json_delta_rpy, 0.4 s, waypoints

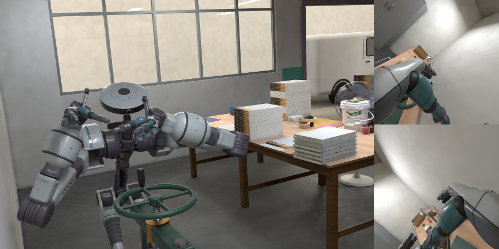R 616 -270 1371, 88 43 -20, 46 -88 14, 119, tips 21 -14 152, 30 130 154, 6 130 155. L 715 -161 1328, 31 -95 -9, -95 -32 1, 119, tips 21 14 152, 30 -128 154, 5 -130 155. Camera 2038 -535 1596, -89 41 -19, 43 90 -7

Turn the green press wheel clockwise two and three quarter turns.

{"done": true}
